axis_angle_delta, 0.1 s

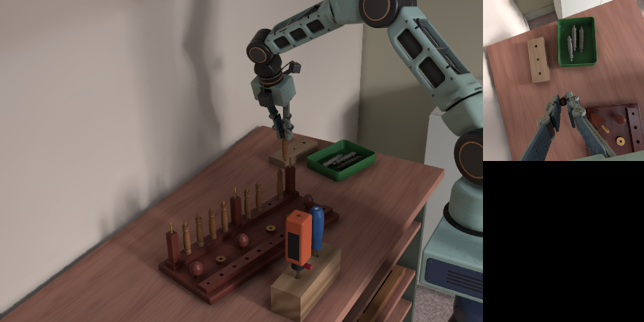R 602 -236 164, -3 -31 -95, -100 9 0, 13. Base. Camera -139 1143 938, 47 -74 -48, -85 -52 -4

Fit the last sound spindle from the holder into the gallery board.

position: -0.7 5.6 0.2; rotation: 0.00 0.00 -1.00 3.0; gripper: 0.7
base: 0.0 0.0 0.0
